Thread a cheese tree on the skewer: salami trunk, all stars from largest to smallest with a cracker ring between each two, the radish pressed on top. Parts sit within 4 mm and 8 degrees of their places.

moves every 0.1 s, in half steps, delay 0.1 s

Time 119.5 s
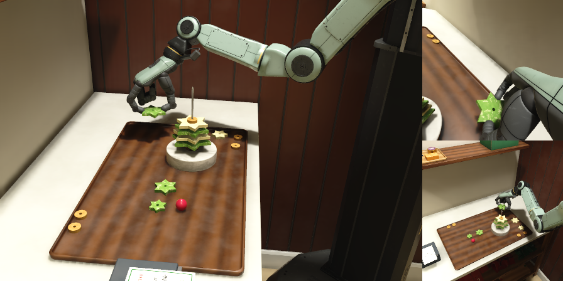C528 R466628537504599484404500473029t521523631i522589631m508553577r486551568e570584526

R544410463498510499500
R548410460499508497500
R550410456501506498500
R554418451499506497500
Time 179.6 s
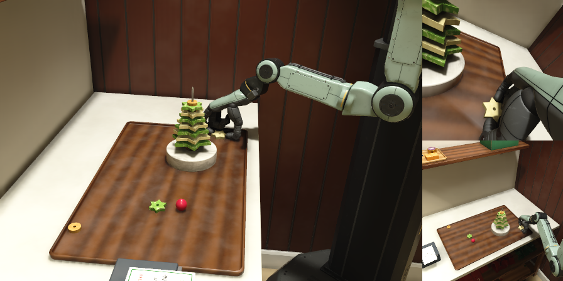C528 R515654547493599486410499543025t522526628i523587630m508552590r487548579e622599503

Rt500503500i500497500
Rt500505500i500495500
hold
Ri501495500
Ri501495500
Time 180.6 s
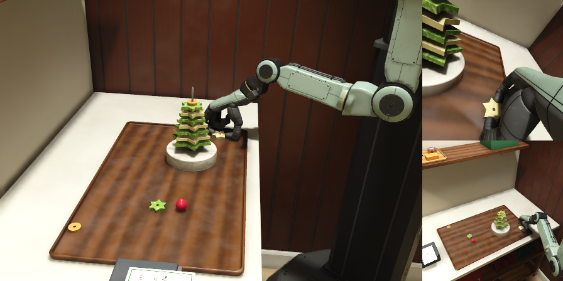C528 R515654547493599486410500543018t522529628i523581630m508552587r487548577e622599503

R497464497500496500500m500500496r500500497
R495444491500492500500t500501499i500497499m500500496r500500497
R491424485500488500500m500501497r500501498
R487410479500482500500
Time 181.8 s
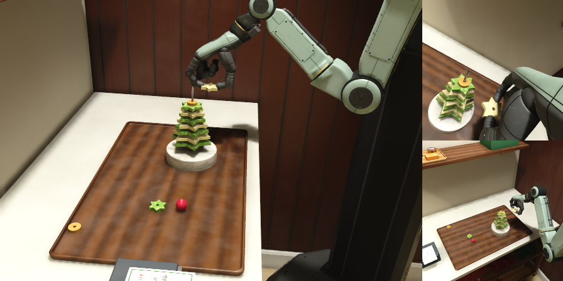C528 R505606530498599487401500512018t523530629i523581631m508554578r487551570e603597511

R459448432496478500500
R464474432496478500500
R473492447497484501500
R484500467497490501500
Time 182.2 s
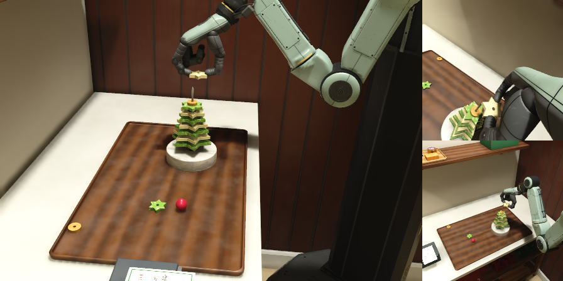C528 R497594516501599485400500496018t523530629i523581631m508554578r487551570e589594513

R494502484
hold
hold
hold
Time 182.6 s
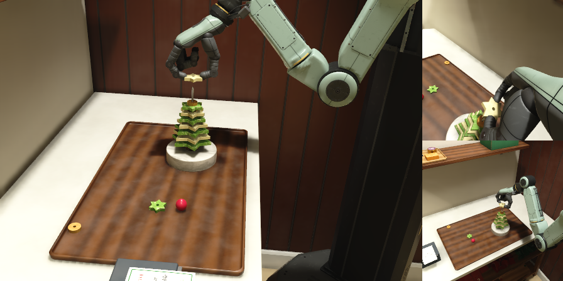C528 R495594511501599484400500491018t523530629i523581631m508554578r487551570e588594512

R499506502503500499500
R499510502506500501500
R500514500
R500516500
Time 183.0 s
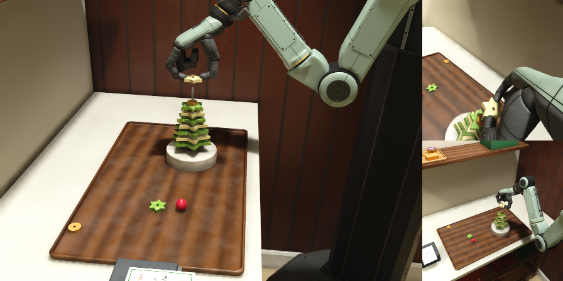C528 R495596512501599487400500491018t523530629i523581631m508554578r487551570e589594512

R499518502502500501500
R499520502
R500522500
R501524498
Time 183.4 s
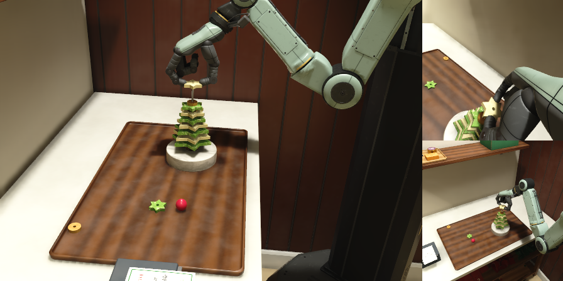C528 R494600512501599488400500491018t523530629i523581631m508554578r487551570e591595511

R501530498
R500534500
R500532500
R500524500
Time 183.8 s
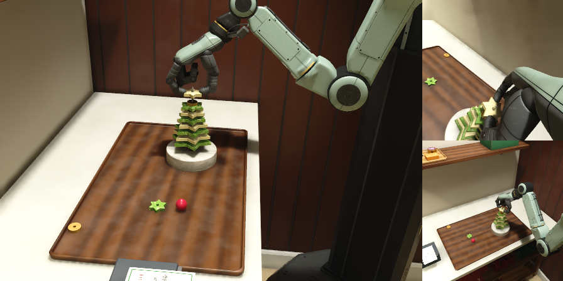C528 R495607512501599488400500491018t523530629i523581631m508554578r487551570e595596510

R500512500
hold
hold
Ri500496499r500500499
R500498500t500501500i500499500r500500499
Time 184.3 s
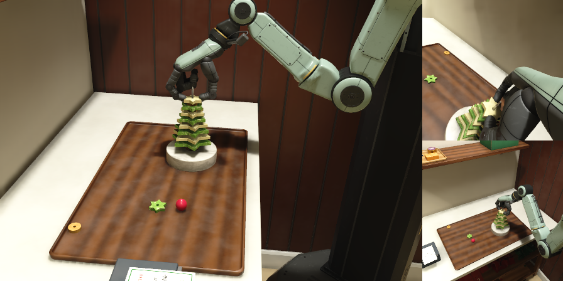C528 R494609512501599488400500491018t523530629i523581631m508554578r487551570e596596510

R500496500t500499500i500501500r500500501
R500492500r500500501
R500478500t500499500i500501500
R499462497t500498500i500501500
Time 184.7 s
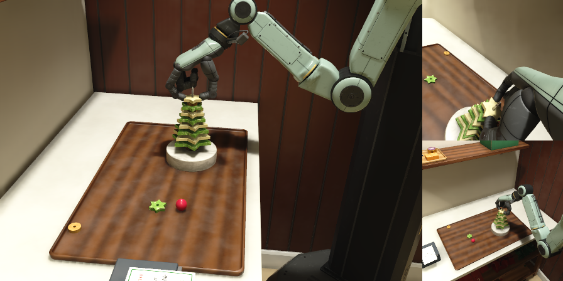C528 R494608512501599488400500492019t523529629i523582631m508554578r487551570e595596510

R487450486502500496500t500496500i500503500
R472446468505498493500t499493500i499507499m500499503r500499503
R459466443507498494500t498492506i498509504m500499506r500498506
R448494423504498495500t497491511i497510509m500499508r500499506
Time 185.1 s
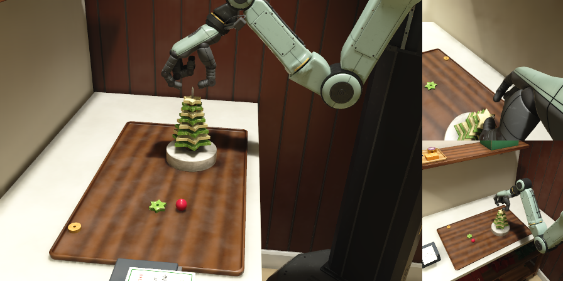C528 R492598509503599489400502491025t523525629i523586631m508553579r487550571e587594510

R447518416503498497500t497490515i498507513m500500507r500499505
R448530419503498499500t499493513i499508514m500500505r500500504
R451540422501498498500t502495508
R451546422t502498504i500503505
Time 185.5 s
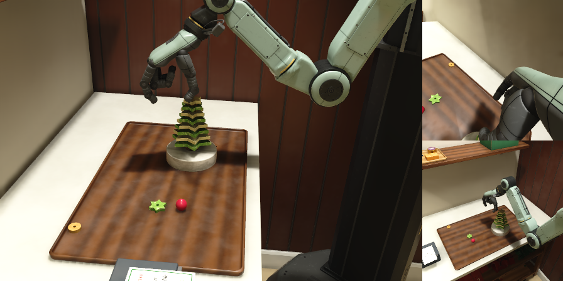C528 R480601491506600493401506490043t519513645i520598645m508552588r487549578e578590504

R451552422500498500500t502499501i500501501
R454554426500496500500
R456554426t500499500m500500501
R456556426t498499500
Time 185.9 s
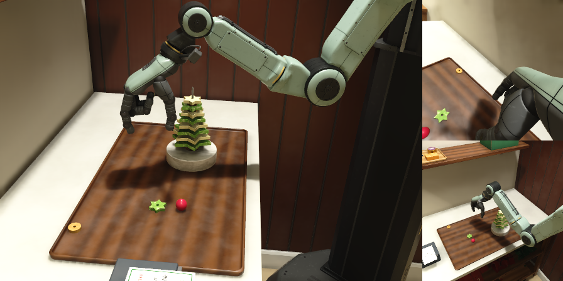C528 R470612474509599494401508488047t522511649i520602650m508552589r487549579e572587498

R456556426497500501500
R457556427498498499500
R457558427t499500500
R457558427499502502500
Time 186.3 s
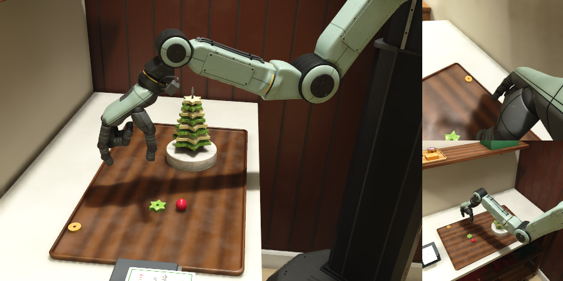C528 R460624458510599493401509486047t520510649i520602650m508552590r487549579e565583491

R462554431497504501500
R466548437
R469544445499504502500
R472540453500506500500
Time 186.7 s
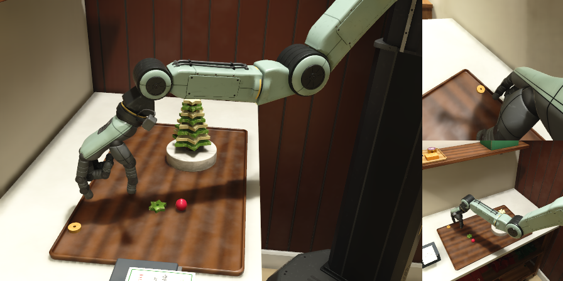C528 R451637441511599493401510488047t520510649i520602650m508552590r487549579e554572481

R479532463
R486520477499504502500
R494510489
R499504497
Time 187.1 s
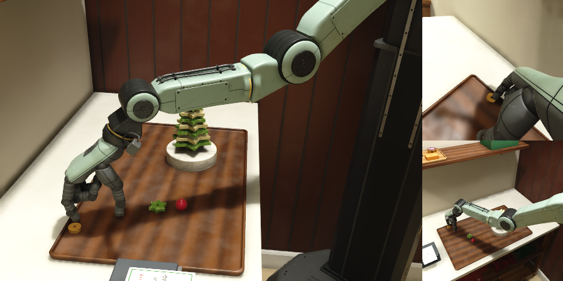C528 R447642434512599493401511491047t520510649i520602650m508552590r487549579e549566477

hold
hold
hold
R498508499
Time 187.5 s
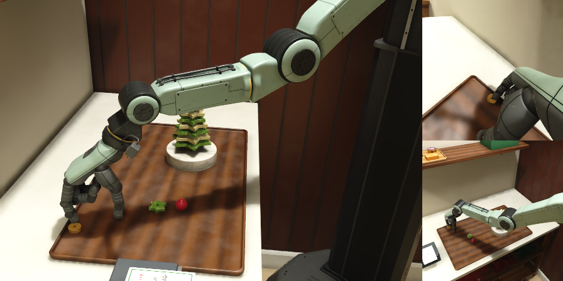C528 R447643434511599492401510491047t520510649i520602650m508552590r487549579e548566477

R496516500
R496516500
R500514500
R511510500
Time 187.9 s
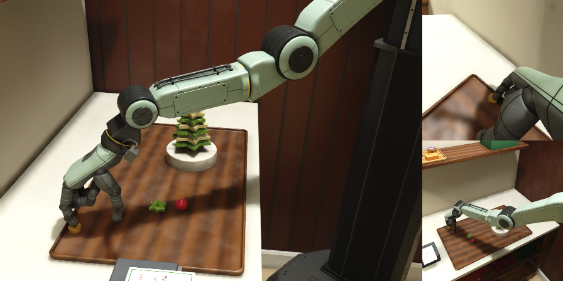C528 R446645434511599492401510491047t520510649i520602650m508552590r487549579e547564476

R522508499
R529506497i500499500
R534506497
R536506498
